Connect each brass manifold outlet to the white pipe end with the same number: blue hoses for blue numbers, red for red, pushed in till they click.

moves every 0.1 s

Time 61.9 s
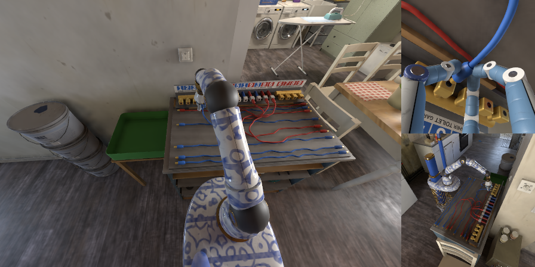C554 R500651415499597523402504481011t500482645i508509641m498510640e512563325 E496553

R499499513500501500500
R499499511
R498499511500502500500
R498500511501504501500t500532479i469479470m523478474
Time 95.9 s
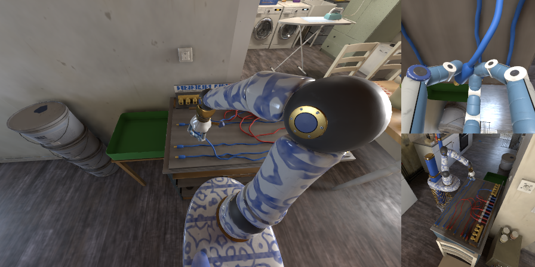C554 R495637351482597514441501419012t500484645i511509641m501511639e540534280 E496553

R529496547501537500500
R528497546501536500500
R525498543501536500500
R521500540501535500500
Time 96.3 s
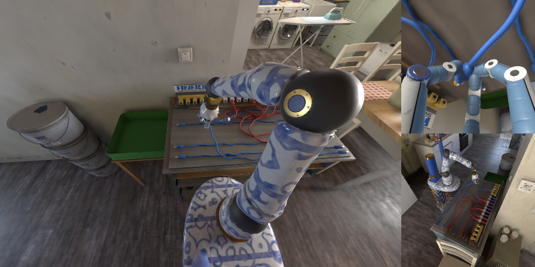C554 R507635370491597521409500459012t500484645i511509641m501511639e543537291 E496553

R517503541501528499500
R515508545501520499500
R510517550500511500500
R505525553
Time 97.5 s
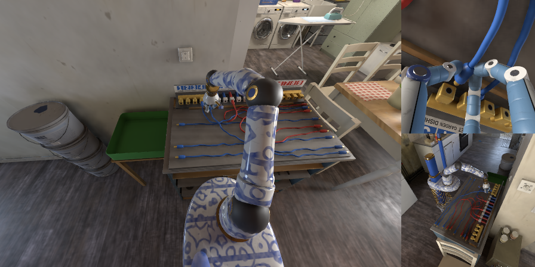C554 R513652412498597523401500490012t500484645i511509641m501511639e543562327 E496553

Rt500530481i473482478m518478479
R500499501501500500500
R499498508501503500500
R498497514500506500500
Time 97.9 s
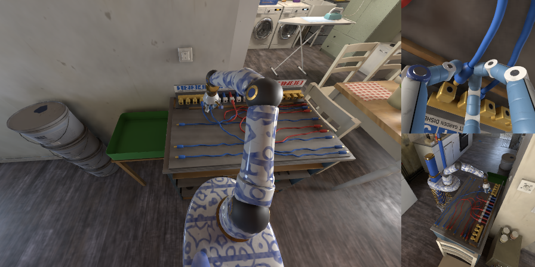C554 R513651413498597524400501491012t500483645i511509642m501511639e542562327 E496553

R498498517
R499499515
R499500513501501500500
R498500511501503500500
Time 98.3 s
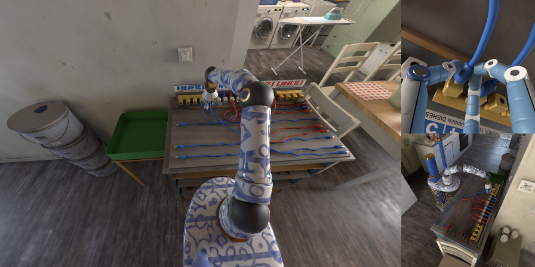C554 R512651419499597523400501495012t500483645i512509642m502511639e540567331 E496553

R497499511501505500500t500533478i470481474m519477476
R497499512500506500500t500536474i467479469m523475471
R497499513501506500500t500539469i463478463m525474465
R497500514501505500500t500541467i462477460m526474462
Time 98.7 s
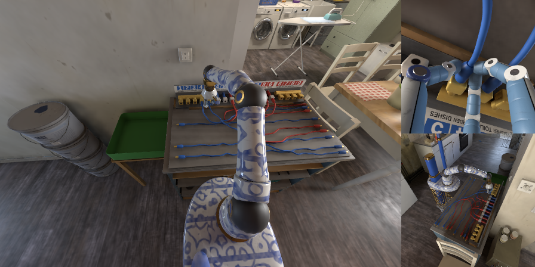C554 R511651423502597523400501503013t500483645i513507642m504510639e537571334 E496553

R497500511m525474463
hold
hold
hold
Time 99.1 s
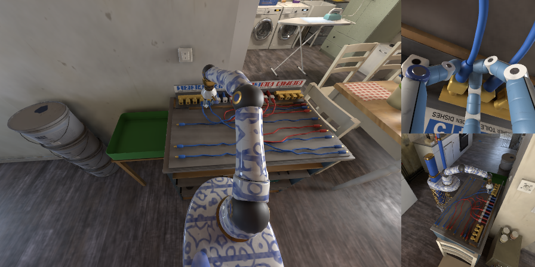C554 R511651424503597522400501506013t500482646i515506642m505509638e536572336 E496553

R499500504501500500500t500526485i474486482m516486483
R501500500500500500500t500503499i496498499m502498499
R500500499t500499500i500500501m499500500
Rt500498500i501500500m499501500
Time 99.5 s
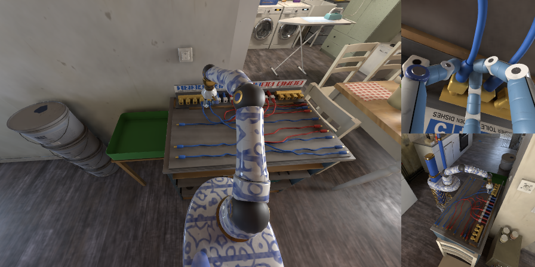C554 R512650422503598522400501507016t500480646i516507643m504509639e536571334 E496553

R500501500m499500499
hold
Rt500501499i498499499
hold
Rt500502499
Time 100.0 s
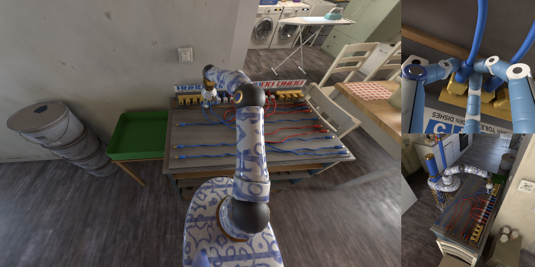C554 R512651422503597522400501507017t500479646i517507643m503510638e536571334 E496553

R500495498t500500499i499500499m499500500
R499483492
R495473480
R489471461t500500501i501501501m493501503
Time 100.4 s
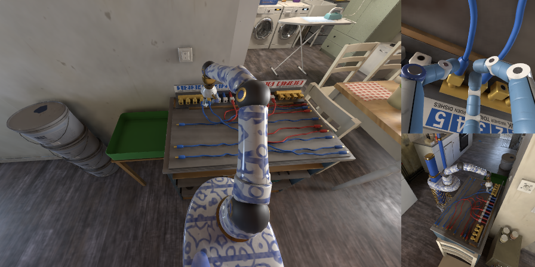C554 R510643417503597523400501507017t500479645i516507642m502510638e537565330 E496553

R484475447t500496501i505504503m484506506e505457461
R481480438i505504504m480503507
R481487439499497500500t500496501i504504503m483502505
R481492445499489500500i502503502m489500503
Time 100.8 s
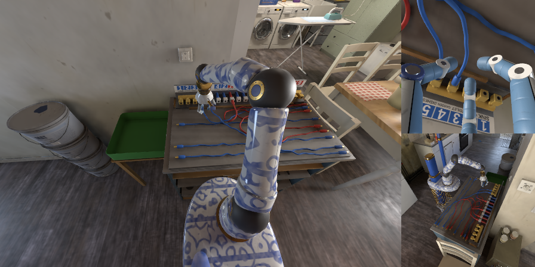C554 R503636393502597524400501503032t500475646i521511646m482513645e537548313 E496553

R483496454498479500500
R486498461498469499500i501501500m497500501
R487500466499463499500
R487501466499461500500
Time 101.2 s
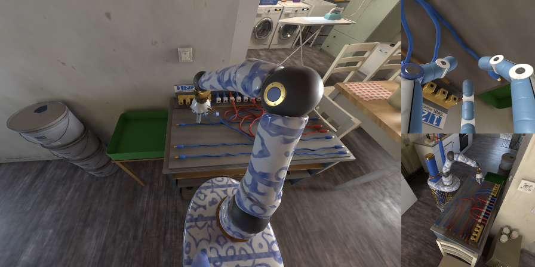C554 R496635377493597522409503460035t500474647i522513646m478513646e539541301 E496553

R486502466499461500500
R486502466499461500500
R486502466500460500500
R487502466500460500500e516500495
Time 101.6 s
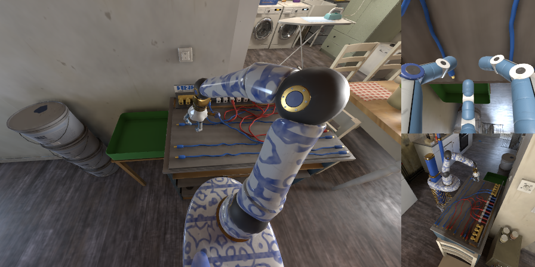C554 R490636362483597515445503417035t500474647i522513646m478513646e544539295 E496553

R487502467500461500500
R487502469499461500500
R487502471499461500500
R489503474500461500500
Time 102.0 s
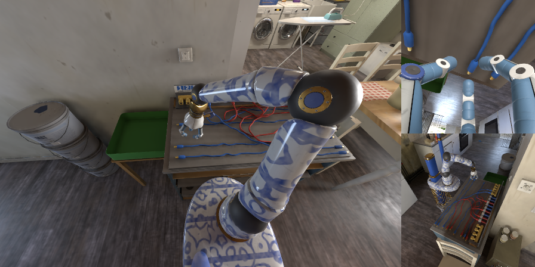C554 R485637349478597504498503400035t500474647i522513646m478513646e550540295 E496553

R489507472500467500500
R484514460499481500500
R481519453
R484518459
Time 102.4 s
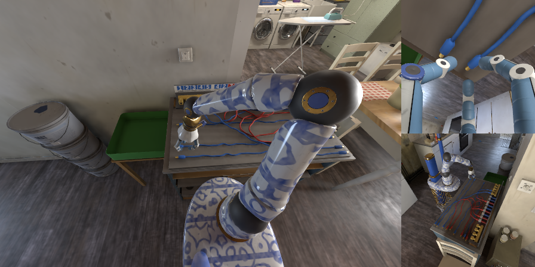C554 R478643333478598498522503402035t500474647i522513646m478513646e551540296 E496553

R490514473
R496507488
hold
hold
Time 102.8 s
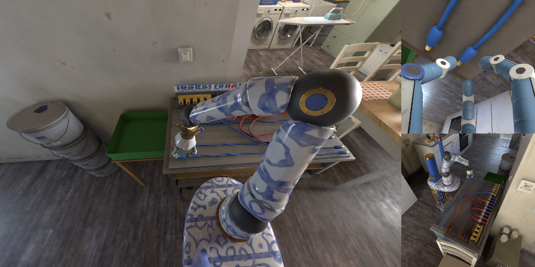C554 R476646328478597498521503402035t500474647i522513646m478513646e548539295 E496553

hold
R500500500
hold
R498507498
R496515497
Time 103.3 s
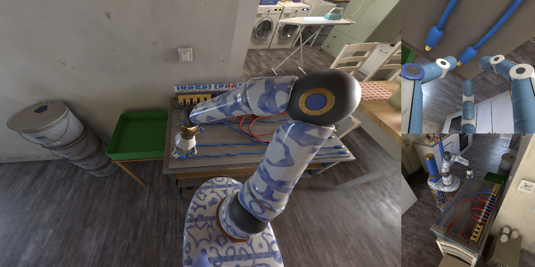C554 R476647328478597498521503402035t500474647i522513646m478513646e548540295 E496553

R496521497500501500500
R497522497
R499519498
R500514499
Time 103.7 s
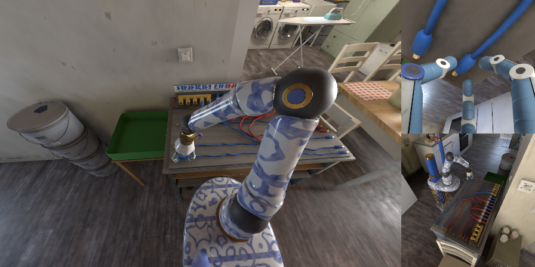C554 R475656326478597498520503402035t500474647i522513646m478513646e545541301 E496553

R500508500
hold
Ri502501502
Ri503501503
Rt500502500m501499500
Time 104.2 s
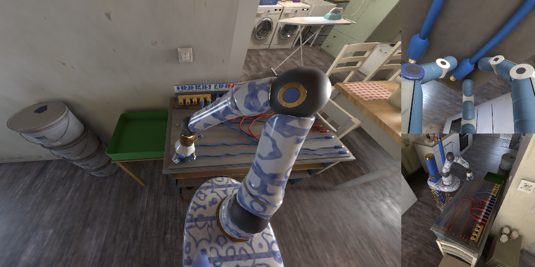C554 R475657327478598498520503402034t500474647i521512645m478513646e543542302 E496553

Rt500505500i499499502m504498500
R499503500t500505500
R499504500t500505500i498498501m504498500
Rt500505500m504497500
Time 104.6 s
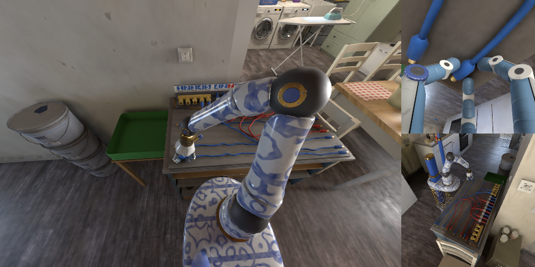C554 R475657326478598498520503402027t500479647i519512645m482511646e543542302 E496553

R498505501t500505500i498499501m504497500
Rt500500499m504497500
Rt500499500m499500500
R497505500
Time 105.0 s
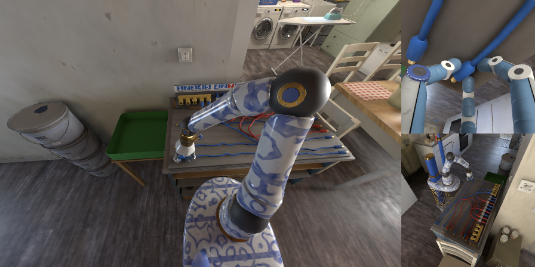C554 R475657327479598498520502402025t500480647i519512645m484510647e543542302 E496553

hold
R497505501t500514493i487492494m518490490
Rt500530481i469481478m536479471
Rt500541467i458475457m545473449
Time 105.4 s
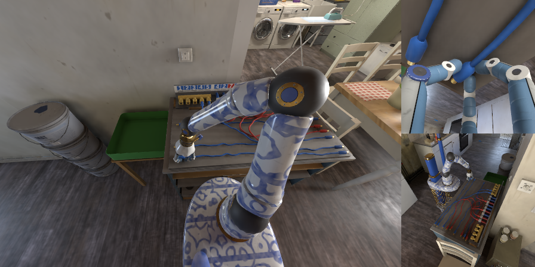C554 R475658327478598498520503402015t500482645i513510643m493510643e543542302 E496553

Rm538473453
Rt500540468i464476460m530473459
Rm528473460
R499496499m528473461
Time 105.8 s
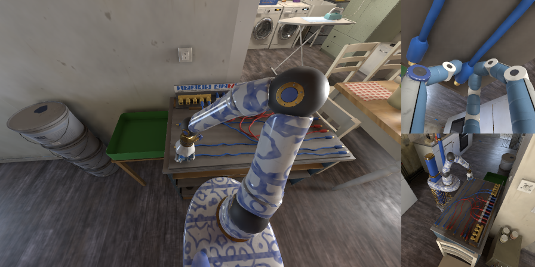C554 R475658327478597499520503402012t500483645i512508641m502510639e543542302 E496553

R499483499
R501468504t500538470i464478463m527473463
R505456513500500500500t500535476i467480471m523476471
R506458520500507500500t500535474i467480469m523475469
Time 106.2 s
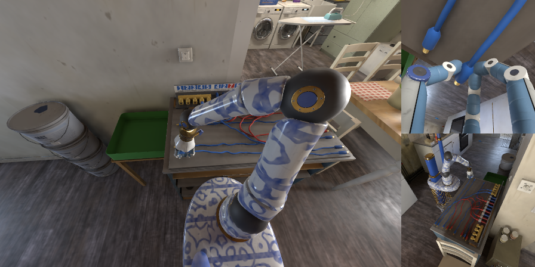C554 R476647329478597499520503402012t500483645i512508642m502510639e548540296 E496553

R506471521499520500500t500538470i464478463m526474463
R507485523499531501500t500540468i462477460m528473460e486490479
R509492529499536501500
R510494535500536500500
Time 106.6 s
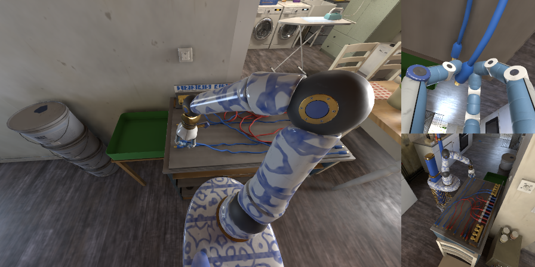C554 R479639339478597506482502402012t500483645i512508642m503510639e544536288 E496553

R511495538500536500500
R512495539500536501500
R512495539500536501500
R511496539500536500500
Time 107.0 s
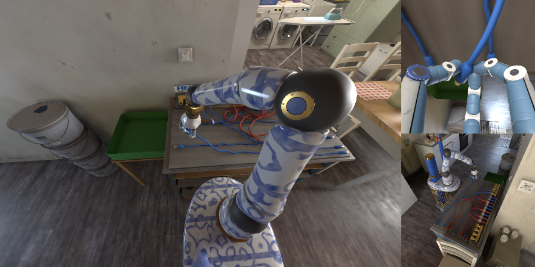C554 R483637355483597515436501424012t500483645i512508642m503510639e540537291 E496553

R510496538500536500500
R510497536501536501500
R509498534501536501500
R507501534501533500500
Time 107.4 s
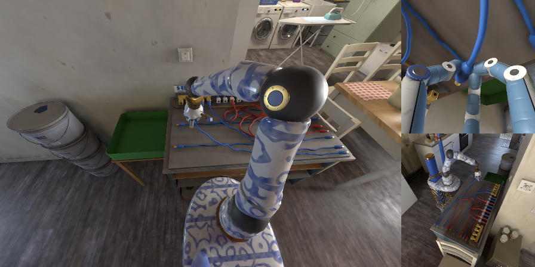C554 R488635371492597522406500466012t500483645i513508642m503510639e536539298 E496553

R506504538500528500500
R505510544500519500500
R503519550501509500500
R500526553
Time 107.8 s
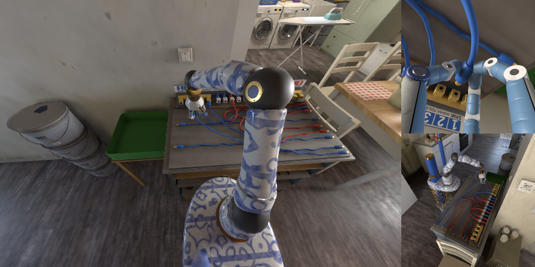C554 R490640389498597523400500494012t500483645i513507642m503510639e533547312 E496553

R498529553
R497526547
R497519537
R498511524
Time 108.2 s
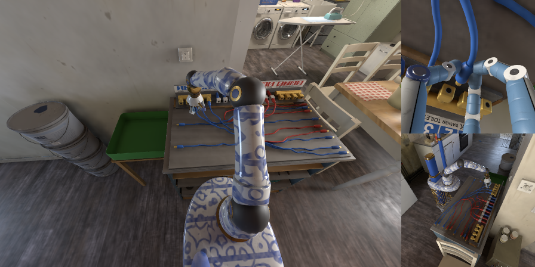C554 R490650408499597523400500494012t500483645i513507642m504509639e530562327 E496553

R498505511i461479460
Rt500539470i462480463m525474464
Rt500535475i465483470m522476471
Rt500530481i470485478m517479479
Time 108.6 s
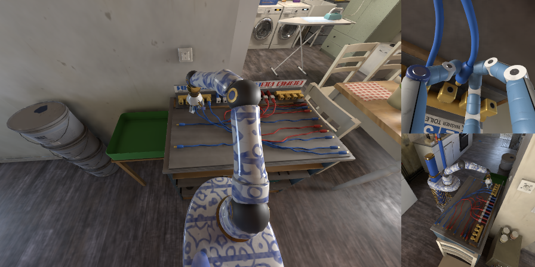C554 R489651411498597524400500494012t500483645i513507642m503510639e530565330 E496553

R500499502500503500500i470485477
R499498507499507500500
R498498511499510500500
R498499513499509500500
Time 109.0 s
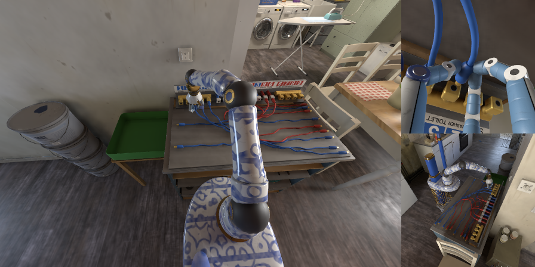C554 R489651413500597523400500502013t500482645i513508642m503510639e527567331 E496553

R499498513500505500500
R499499512500502500500
R499500510500502500500
R499500509500503500500
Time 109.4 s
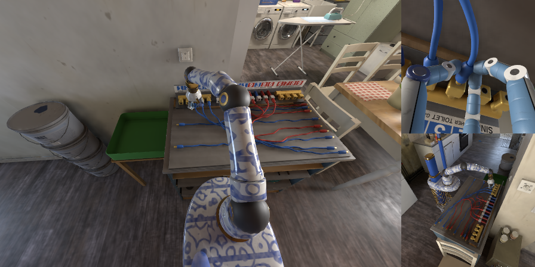C554 R488651418501598522400500508013t500482645i513508642m503510639e525572334 E496553

R498499510501504500500t500534476i465483471m521476473
R498500512501504500500t500537472i462481465m524475467
R498499511501505500500t500540468i459480459m526473461
R498499513501505500500t500540467i460478459
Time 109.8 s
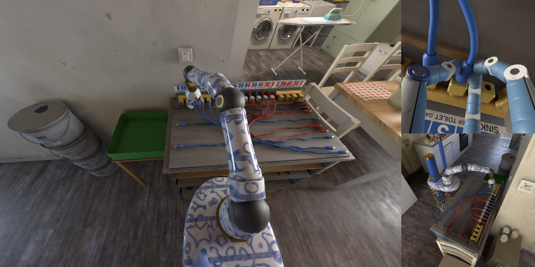C554 R488651421503598521401500514013t500482645i514507642m505509639e522576337 E496553

R497499514501504500500
Rt500541467
Rm522476464
hold
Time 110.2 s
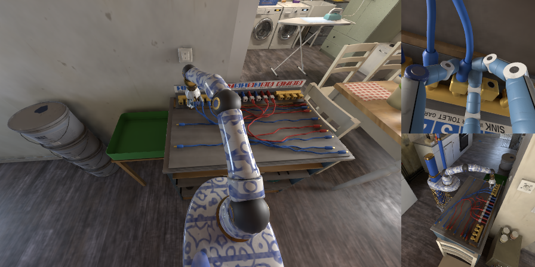C554 R488651423504598520402501518015t500480646i517503642m508506637e520578338 E496553

hold
R499500504501499500500t500527485i472488482m515486483
R501500500500500500500t500503499i496498499m502498499
R501500499t500499500i500500501m499500500
Rt500498500i501500500m499500500
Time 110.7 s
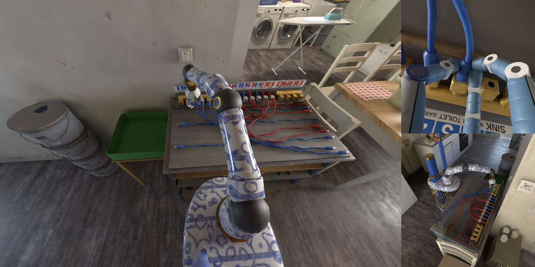C554 R488650421505598520402501519018t500479647i518504643m507507638e521577336 E496553

Rm499500499
hold
R500500500i498499499m499500500
hold
R500493498t500499499i499500499m498500500
R499481493
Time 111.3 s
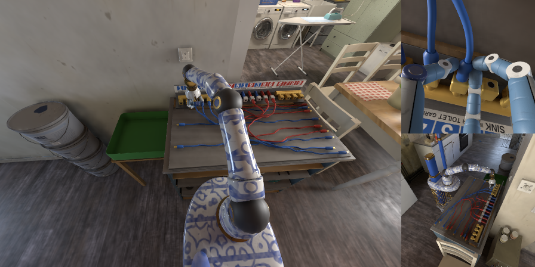C554 R488650421505598520402501519019t500477646i519504643m506508637e521576336 E496553

R496470481
R490465465i501503502m488503505
R488471460500494500500t500498501i504507503m479505507e511462473
R489483465500484499500i504507503m478505507
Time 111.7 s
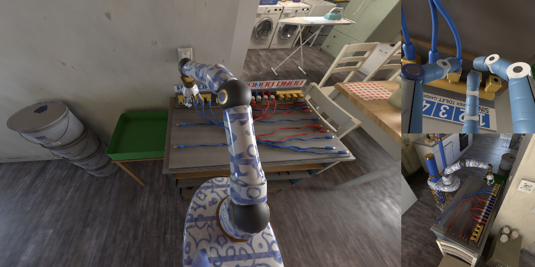C554 R485637410504598521401500516021t500476646i520507644m495510641e524563328 E496553

R492493476499474499500t500498501i503505502m484503505
R494498484499467499500m491502503
R495499489499464500500i501502501m495501502
R496500490500463500500i500501501
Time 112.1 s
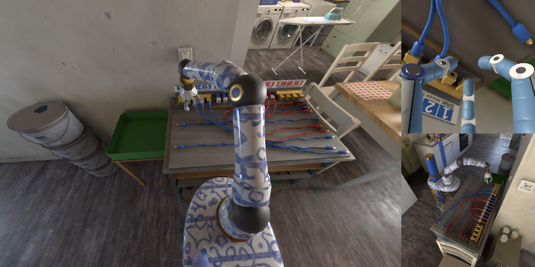C554 R481635402496598521404502472034t500474647i522512646m479513646e530557323 E496553

R496501490500463500500
R496501490500463500500m499500500
R495502491500463500500
R495502491500462500500
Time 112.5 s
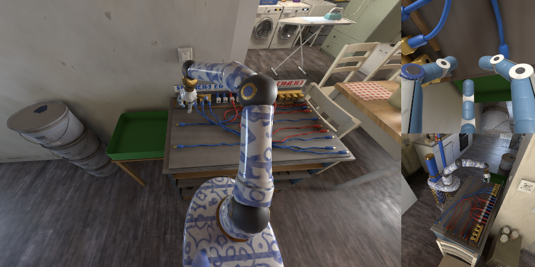C554 R479636397486598516431502427035t500474647i522513647m478513647e537558324 E496553

R495502491500462500500
R496502492501463500500
R497503493501463500500e513516512
R497503493500463500500
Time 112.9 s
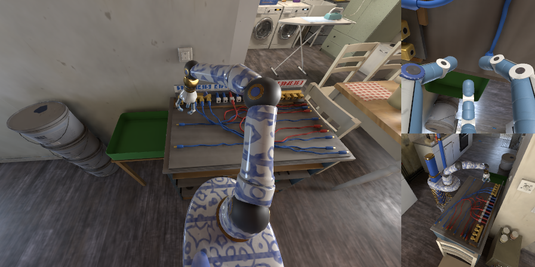C554 R477637394479598508479503402036t500474647i522513647m478513647e542562327 E496553

R495507491500466500500
R492511485500472500500
R491516481500481500500
R491520481500491500500
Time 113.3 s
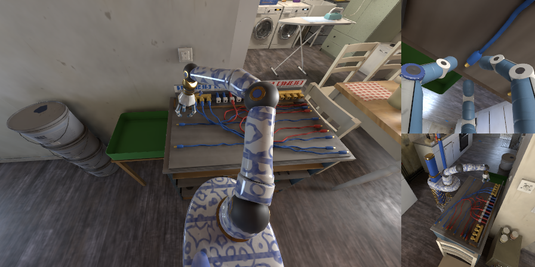C554 R474641388478598499519503402036t500474647i522513647m478513647e544567331 E496553

R494517486
R497508493
hold
hold
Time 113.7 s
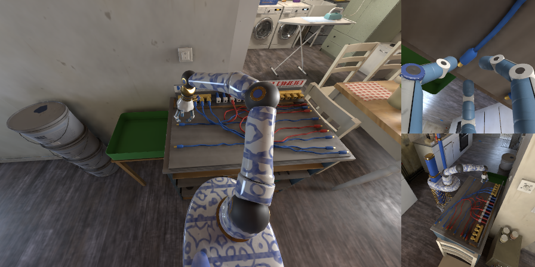C554 R472645384478598499521503402036t500474647i522513647m478513647e544567330 E496553

R497508497
R495517494500501500500
R495522495
R496522496
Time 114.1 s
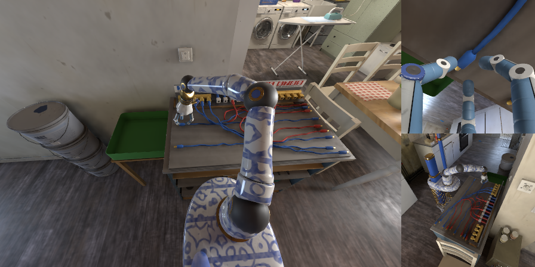C554 R471651383478598499520503402035t500474647i522513647m478513647e544568331 E496553

R498519498
R499514499
R500506500
R500503500
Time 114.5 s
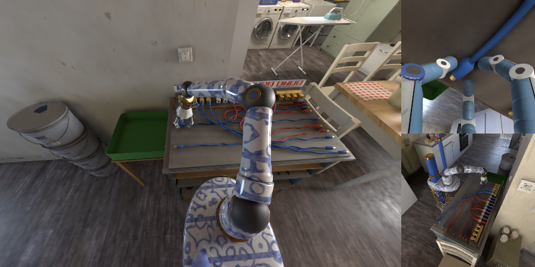C554 R470657382478598499520503402035t500474647i521512646m478513647e543570333 E496553

Ri502501501
hold
Rt500503500i500500502m502498500
R499503500t500505500i498499501m504497500
R499504501t500505500
Rt500505500i498499501m504498500
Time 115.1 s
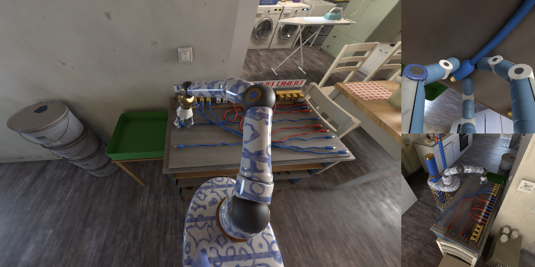C554 R471657382479598499520503402028t500479647i520512645m481511647e543570333 E496553

R498505501t500505500m504498500
Rt500505500m504498500
R497506500t500500499m500499500
Rt500499499
Rm499500499
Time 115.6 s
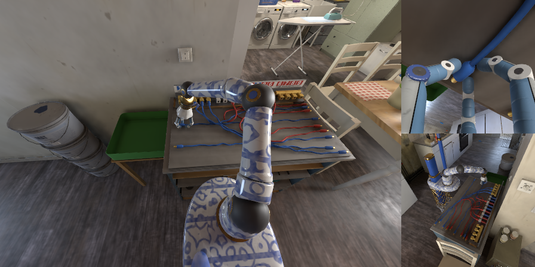C554 R471657382479598499520503402025t500480647i519511645m483510647e543570333 E496553

R497506501t500509497i493496498m511493495
Rt500526486i473484483m531482478
Rt500539472i459476462m543475456
Rt500541467i459475456m541473450
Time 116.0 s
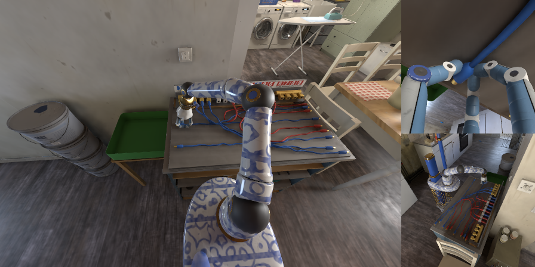C554 R470658382478598499520503402012t500483645i510510641m500511640e543570333 E496553

Ri464475460m531472459
Rm529472460
R499501499
R499489500
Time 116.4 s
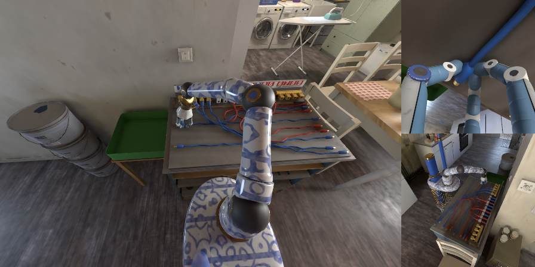C554 R470658382478598499520503402012t500484645i511509642m501511639e543570333 E496553

R499474500
R499461501500505501500t500537472i466478466m525474467
R498457502499511500500t500533478i470481474m521476475
R498467503499522500500t500531480i472482477m519477478
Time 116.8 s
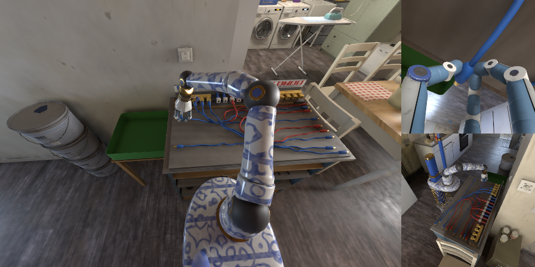C554 R470642383478597501509503400012t500483645i511509642m501511640e543565329 E496553

R497481503499532500500t500534476i469480471m522475472
R498491502499537501500t500537472i465478465m526474466
R498493502499538501500t500540467i462476458m528472459
R498495503500538500500m528472460
